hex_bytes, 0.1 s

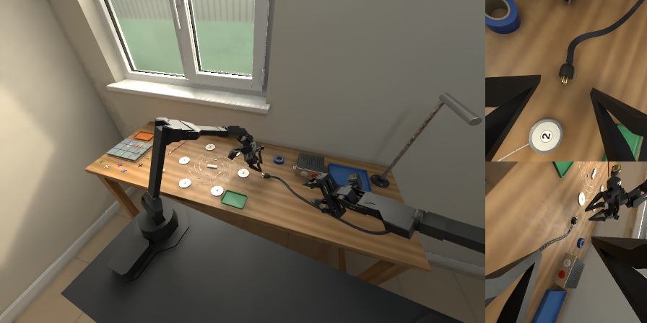R 245 524 404, -40 62 67, -46 -77 44, 66. L 87 621 639, 48 86 -16, -13 -11 -99, 66. Camera 1512, 0 68 73, 100 0 0

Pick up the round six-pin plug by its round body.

7EF82787080D7E76BB0007F77FC82F7F77FE803000
